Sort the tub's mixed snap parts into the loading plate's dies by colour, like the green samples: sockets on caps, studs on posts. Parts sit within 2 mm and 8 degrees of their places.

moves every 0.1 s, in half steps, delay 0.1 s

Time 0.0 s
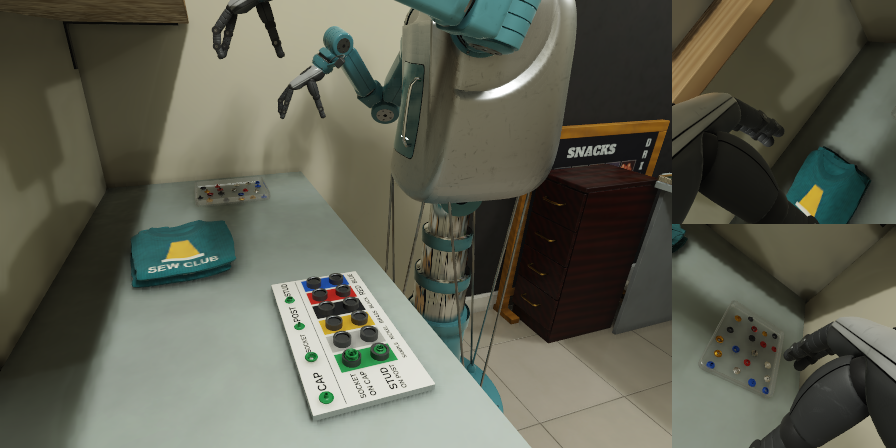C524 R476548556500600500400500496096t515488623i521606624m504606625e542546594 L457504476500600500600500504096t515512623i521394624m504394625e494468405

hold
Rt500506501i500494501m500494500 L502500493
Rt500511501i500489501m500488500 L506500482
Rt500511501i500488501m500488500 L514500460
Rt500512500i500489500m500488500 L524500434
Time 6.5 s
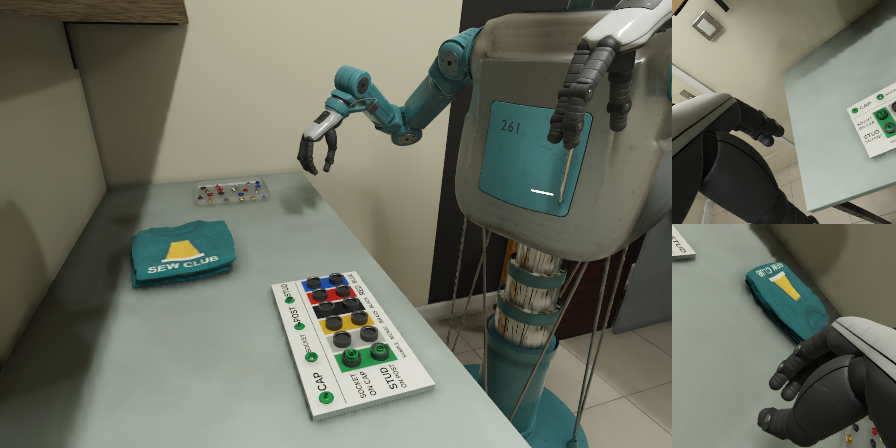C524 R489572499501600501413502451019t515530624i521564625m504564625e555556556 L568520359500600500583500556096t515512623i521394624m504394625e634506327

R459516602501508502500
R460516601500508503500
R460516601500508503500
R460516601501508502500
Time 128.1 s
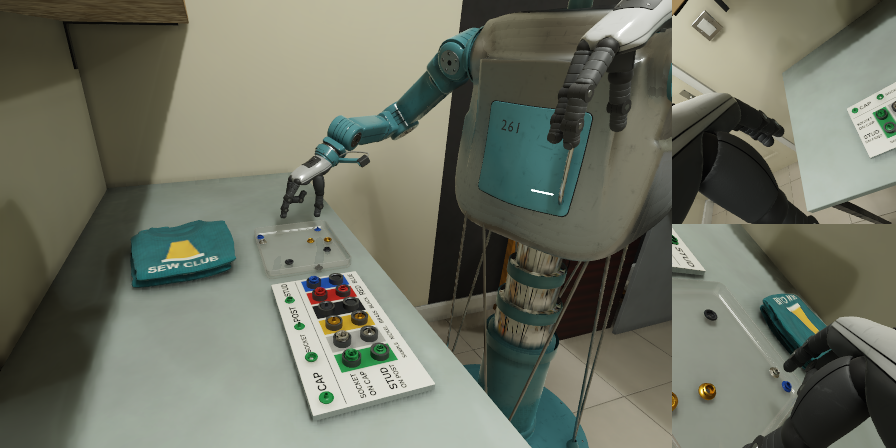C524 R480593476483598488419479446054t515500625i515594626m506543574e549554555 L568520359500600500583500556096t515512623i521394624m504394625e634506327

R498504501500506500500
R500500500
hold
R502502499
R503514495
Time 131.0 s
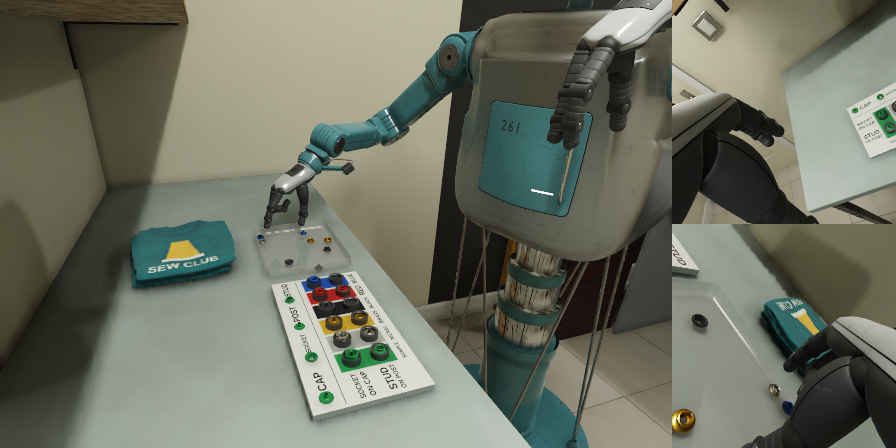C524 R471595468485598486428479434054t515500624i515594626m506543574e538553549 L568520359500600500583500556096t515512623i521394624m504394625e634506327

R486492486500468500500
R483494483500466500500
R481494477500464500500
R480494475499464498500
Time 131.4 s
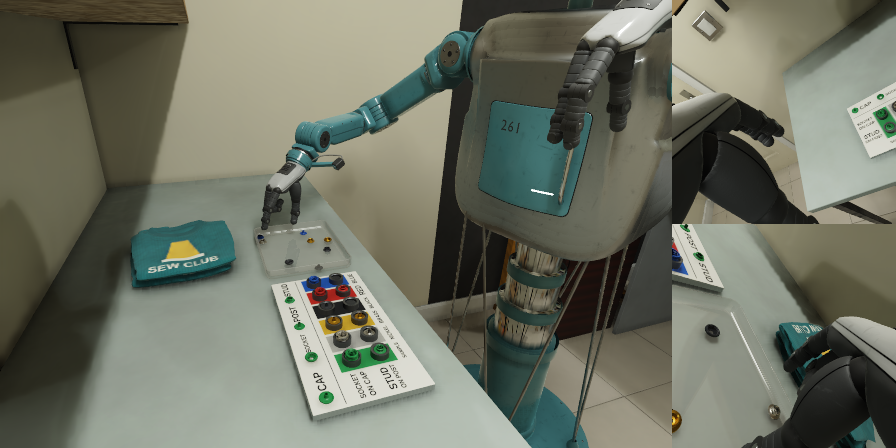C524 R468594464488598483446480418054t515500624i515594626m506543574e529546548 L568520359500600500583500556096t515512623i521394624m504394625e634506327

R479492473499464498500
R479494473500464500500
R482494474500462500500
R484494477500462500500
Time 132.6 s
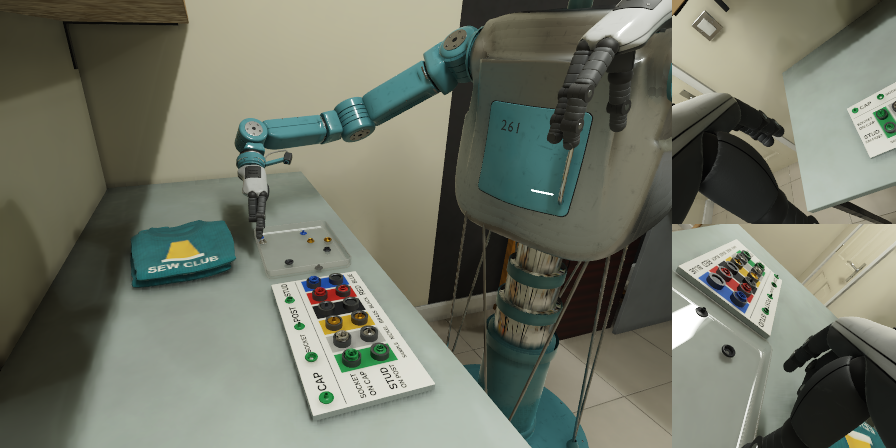C524 R459593453504598480518479404054t515500624i515594626m506543574e512546518 L568520359500600500583500556096t515512623i521394624m504394625e634506327

R499504498500476500500
R499502498500486500500
hold
hold
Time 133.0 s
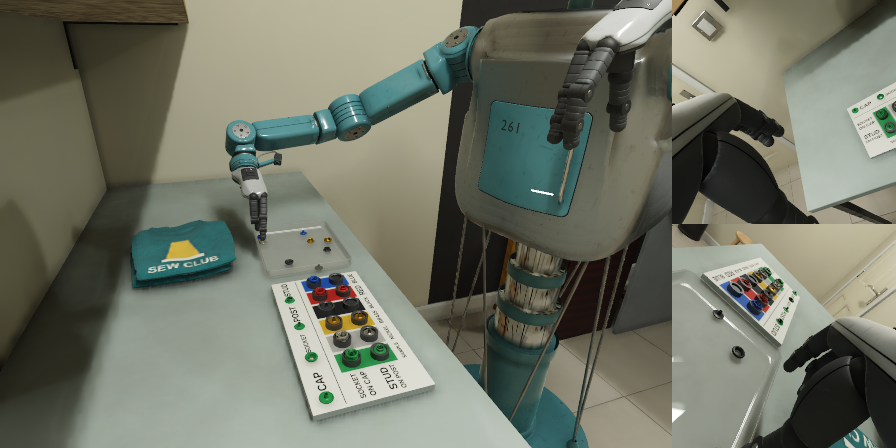C524 R459594453506598480529479407054t515500624i515594626m506543574e509544513 L568520359500600500583500556096t515512623i521394624m504394625e634506327

hold
R504508505
R508516507
R508524507
R507526505
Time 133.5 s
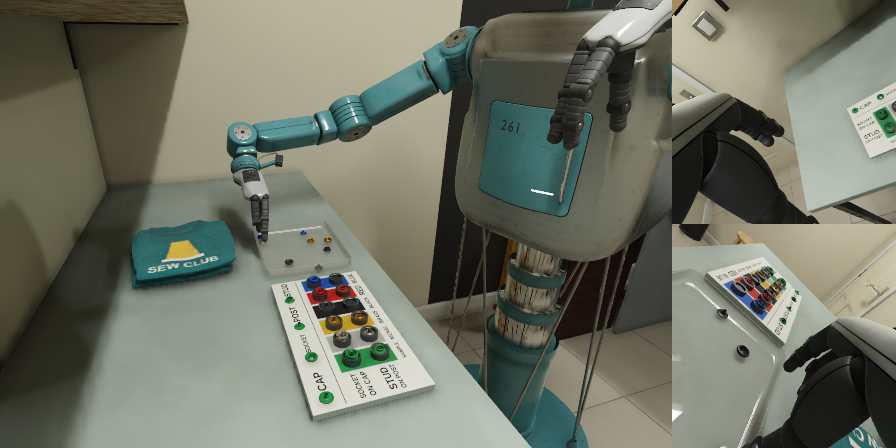C524 R460596453506598480529479407054t515500624i515594626m506543574e510545514 L568520359500600500583500556096t515512623i521394624m504394625e634506327

R504522502
R500514500
R500506500501500502500
R502502499
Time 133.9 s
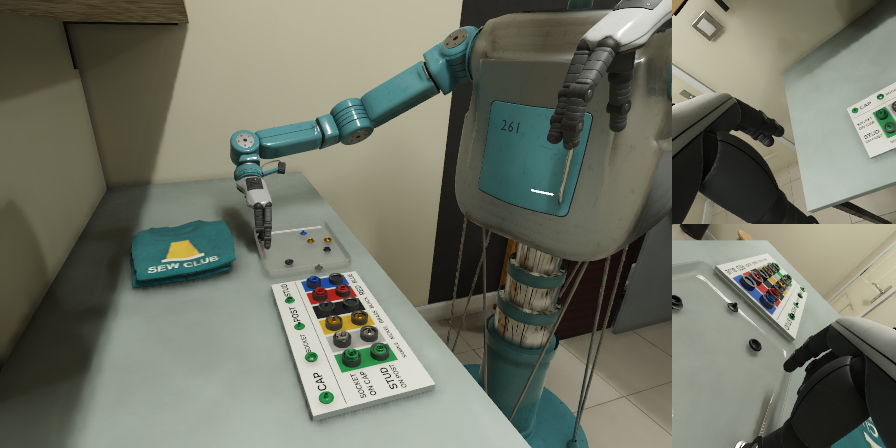C524 R461600454506598480528479407054t516500624i515594626m506543574e511546513 L568520359500600500583500556096t515512623i521394624m504394625e634506327

R507502489t499500500
R511500478
R516500469t499500500
R518502462
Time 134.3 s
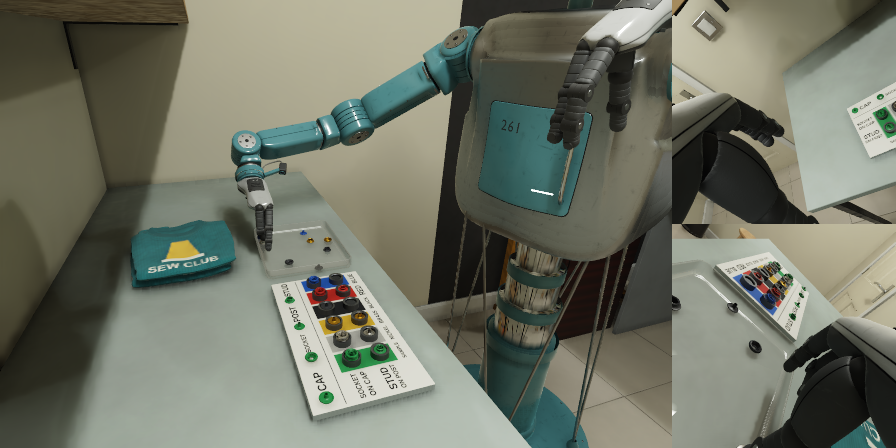C524 R463600451506598481529480406055t515499624i515594626m506543574e511547513 L568520359500600500583500556096t515512623i521394624m504394625e634506327

R520502461
R520502461
R520502461t501502500
R520502461
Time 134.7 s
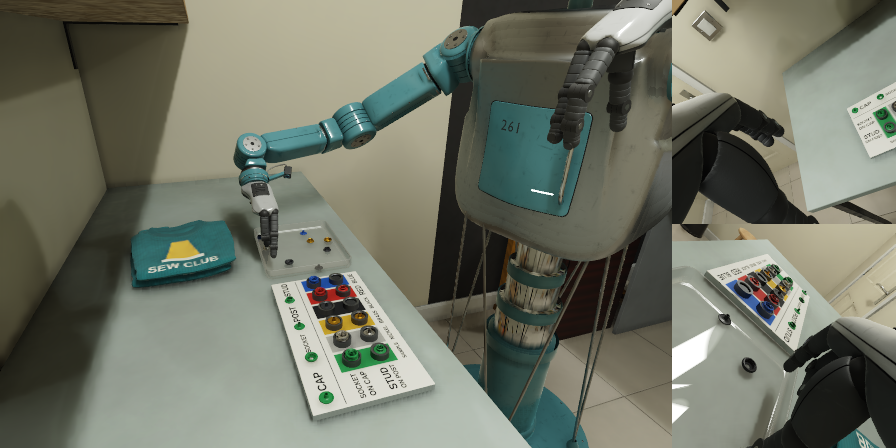C524 R467600443506598481529480406056t514498624i515594626m506543574e512549511 L568520359500600500583500556096t515512623i521394624m504394625e634506327

R515500470
R511498478t501503501
R505490491t501503501
R503480498
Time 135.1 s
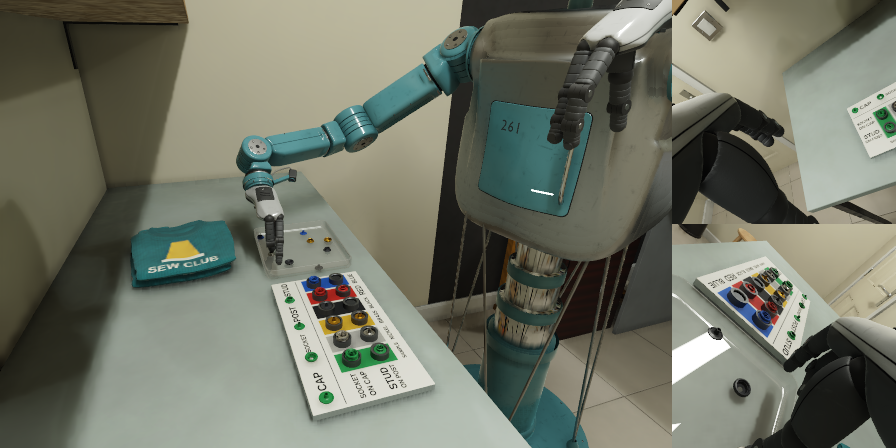C524 R470600437506598481529480406054t515499624i515594626m506543574e513550510 L568520359500600500583500556096t515512623i521394624m504394625e634506327

Rt501500500
R500494500t500499500
hold
hold
R499496498503508498500
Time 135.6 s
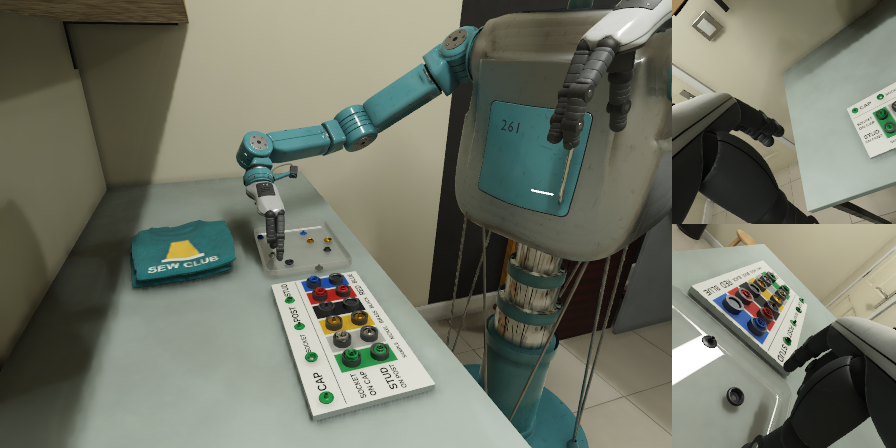C524 R470597437506598480529480406054t515500625i515594626m506543574e513550510 L568520359500600500583500556096t515512623i521394624m504394625e634506327

R500492500507518497500e500496523
R508490501510526497500e503496536
R518488503510528497500
R528488503510530497500
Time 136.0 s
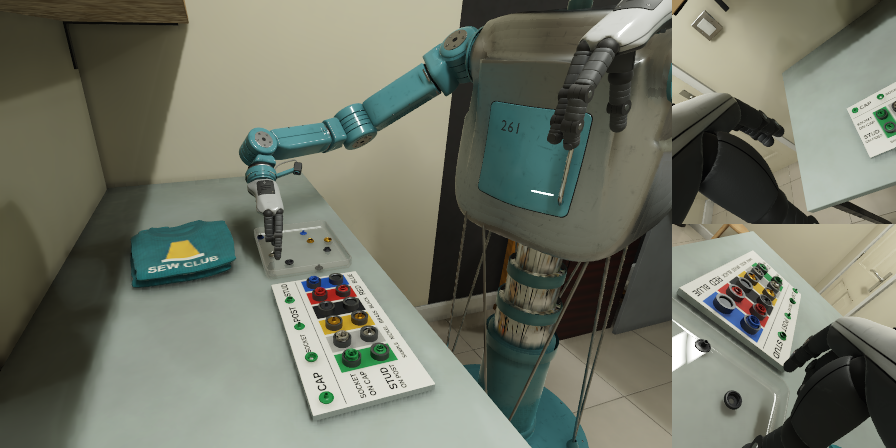C524 R471595437505599485515484402054t515500625i515594626m506543574e513549517 L568520359500600500583500556096t515512623i521394624m504394625e634506327

R537490504513532497500
R547492504513532497500
R553492506512532496500
R556490506512534496500
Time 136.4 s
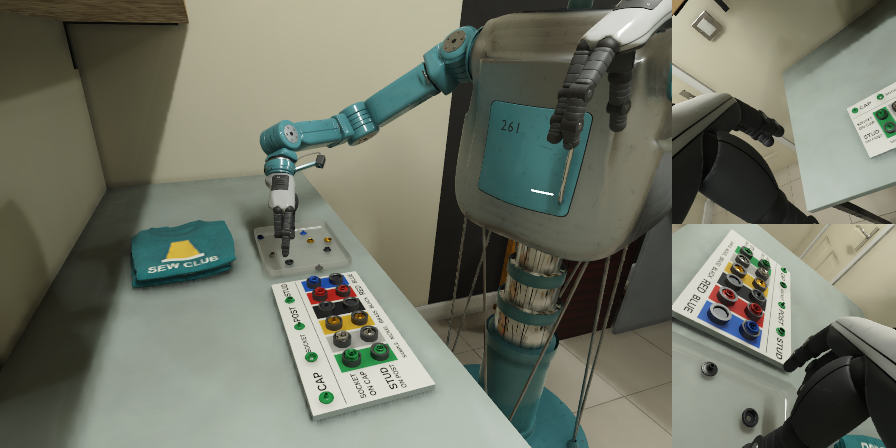C524 R479593439504600493492493401054t515500625i515594626m506543574e516549526 L568520359500600500583500556096t515512623i521394624m504394625e634506327

R553490506513536494500
R549492504513536494500
R547494504513534494500
R539494504512534496500
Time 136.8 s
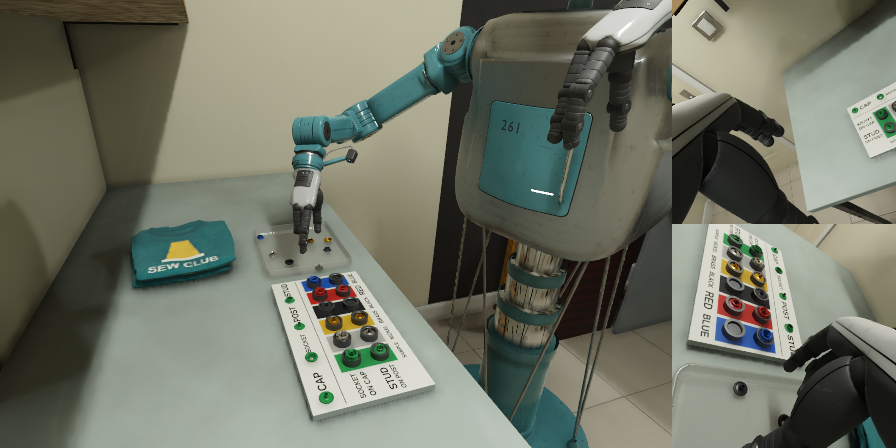C524 R490591440506600501468503405054t515500625i515594626m506543574e518549530 L568520359500600500583500556096t515512623i521394624m504394625e634506327

R534498504512534496500
R528502503512534496500
R524506501512532496500
R516510500512530496500
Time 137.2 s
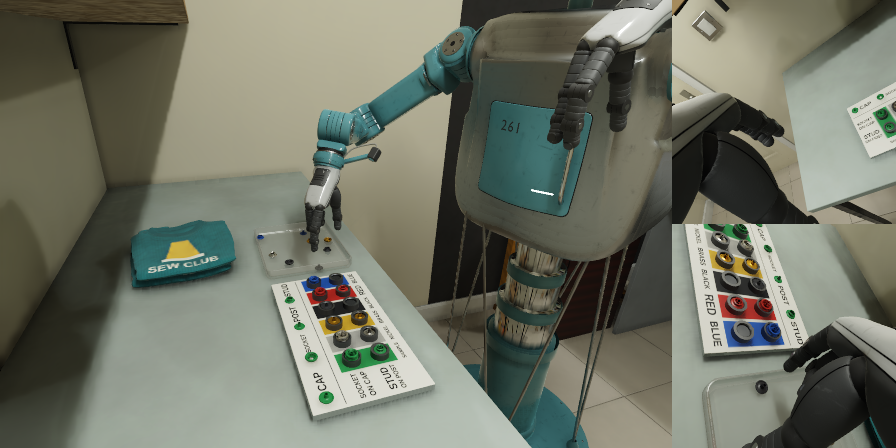C524 R497591441510599508446512417054t515500625i515594626m506543574e520552528 L568520359500600500583500556096t515512623i521394624m504394625e634506327

R507512499513530497500
R502510499512528498500
R499506498509522498500
R499504498506512498500
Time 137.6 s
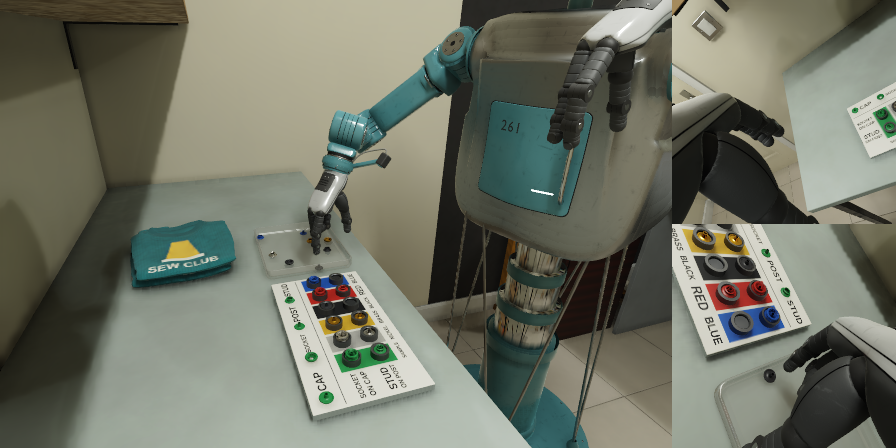C524 R499593441514598513430519431054t515500625i515594626m506543574e520555522 L568520359500600500583500556096t515512623i521394624m504394625e634506327

hold
hold
R500500500500500500500
R502502499
R505512496
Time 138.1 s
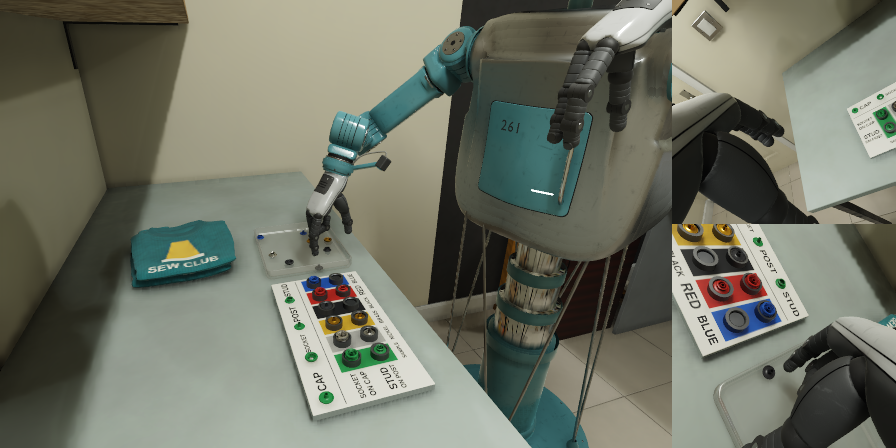C524 R498594441515598514428521434054t515500625i515594626m506543574e520555521 L568520359500600500583500556096t515512623i521394624m504394625e634506327

R508524494
R505526493
R502522496
R500512500
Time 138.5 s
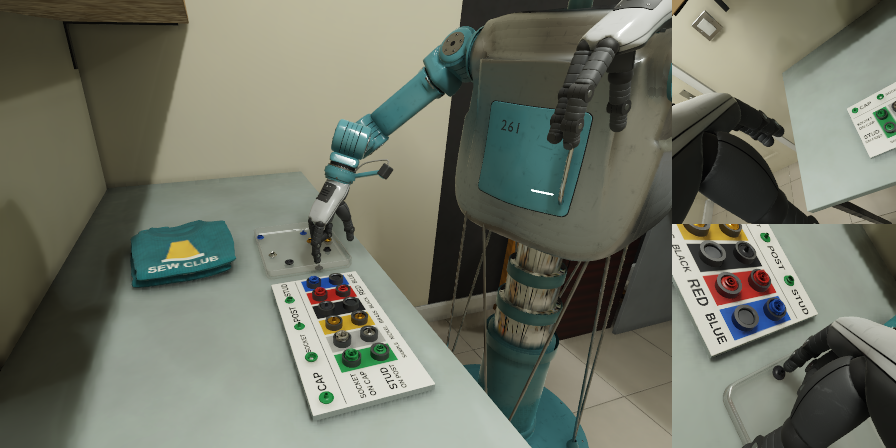C524 R500598440516598515428521434054t515500625i515594626m506543574e521557521 L568520359500600500583500556096t515512623i521394624m504394625e634506327

R502504503
R509500508
R517500515
R517500517
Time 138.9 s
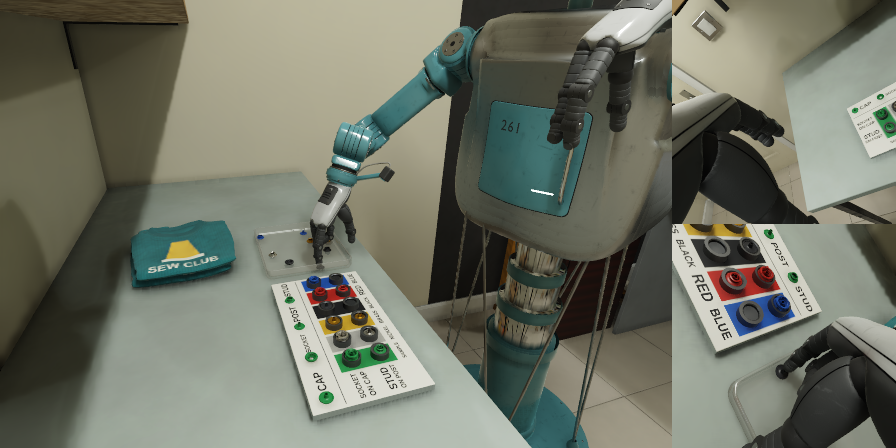C524 R501599442515598514428521434054t515500625i515594626m506543574e522557522 L568520359500600500583500556096t515512623i521394624m504394625e634506327

R513498513
R508490507
R502480503
R500484500
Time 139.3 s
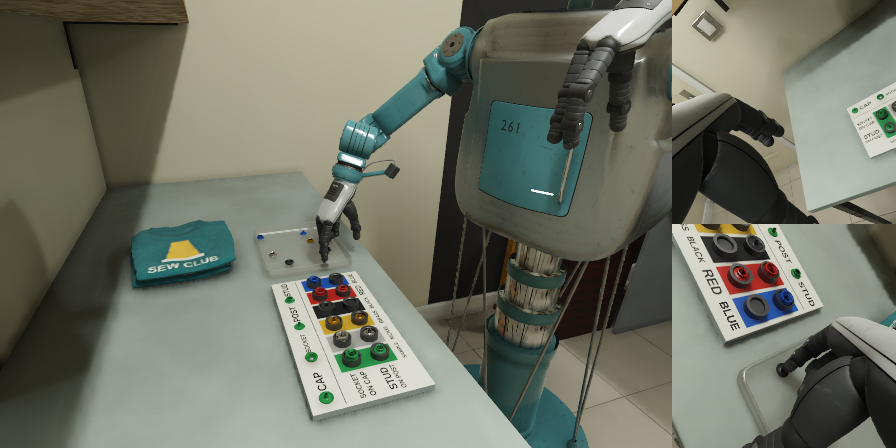C524 R503597443515598514428521434054t515500625i515594626m506543574e522557524 L568520359500600500583500556096t515512623i521394624m504394625e634506327

R500494500
hold
hold
R497496502496490501500
R493492503491480502500
